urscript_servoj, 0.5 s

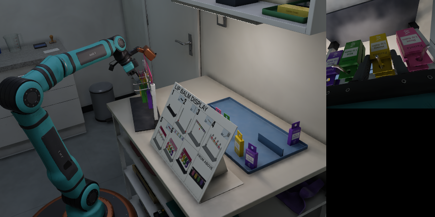R joints -27 -17 111 -21 71 56, 523 151 171, 38 -18 -91, 42 91 0, 45. Base. Camera -151 -1142 809, 46 74 -49, 82 -56 -8
servoj([-0.4672, -0.2952, 1.9429, -0.3580, 1.2306, 0.9767])
rq_move(150)
set_base([0.000, 0.000, 0.0000])

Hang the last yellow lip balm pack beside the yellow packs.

servoj([-0.4746, -0.2988, 1.9458, -0.3586, 1.2356, 0.9830])
rq_move(132)
set_base([0.000, 0.000, -0.0001])
